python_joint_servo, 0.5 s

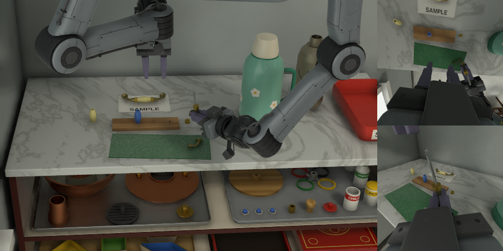R joints 5 12 -109 60 67 4 28, 218 59 107, 76 61 -21, 65 -73 21, 7. L joints -19 27 -43 129 67 -91 -15, 242 183 228, 12 -3 -99, 4 -100 4, 38. Torso joints 702. Base. Camera -1371 81 1043, 85 0 -52, 2 -100 3
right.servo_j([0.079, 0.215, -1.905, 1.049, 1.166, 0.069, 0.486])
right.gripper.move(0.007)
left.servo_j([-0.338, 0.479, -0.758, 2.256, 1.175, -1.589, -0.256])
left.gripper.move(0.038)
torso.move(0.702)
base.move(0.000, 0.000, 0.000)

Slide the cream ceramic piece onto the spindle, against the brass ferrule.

right.servo_j([0.079, 0.214, -1.905, 1.046, 1.166, 0.070, 0.487])
right.gripper.move(0.000)
left.servo_j([-0.354, 0.168, -0.238, 2.017, 1.157, -1.593, -0.811])
